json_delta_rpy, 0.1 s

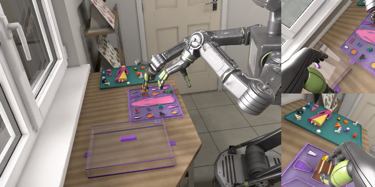R 666 -14 71, 29 10 -95, 33 -94 0, 16, tips 15 25 124, 15 67 125, 7 45 63, -10 43 56, -22 42 51. L 454 290 241, 0 0 -100, -100 0 0, 96, tips 15 12 123, 21 -106 124, 4 -106 125, -13 -107 122, -28 -104 102. Base. Camera 343 1257 762, 23 -84 -49, -97 -21 -11

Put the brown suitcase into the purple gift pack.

{"right": {"position": {"x": -0.4, "y": 0.8, "z": -8.9}, "rotation": {"roll": 0.1, "pitch": 0.2, "yaw": -0.5}, "grip": 0.00}}
